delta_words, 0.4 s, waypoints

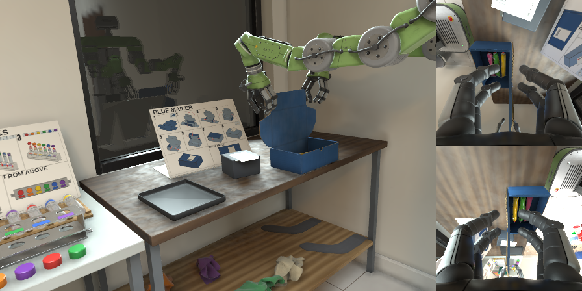R 416 178 1472, -24 95 -19, 62 0 -78, 31, tips 19 -24 147, 18 23 146, -18 24 147, -18 -24 147. L 171 178 1274, 24 95 19, -62 0 78, 32, tips 18 24 146, 18 -24 147, -18 -24 146, -18 24 146. Base. Camera 426, -2 24 97, 100 7 0

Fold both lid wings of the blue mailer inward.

R down 52 away 4 tipaway 0 close 12t500507500i500493500m500493500r500507500 L left 1 down 52 away 5 cw 1 close 13t500493500i500507500m500507500r500493500 B500500500
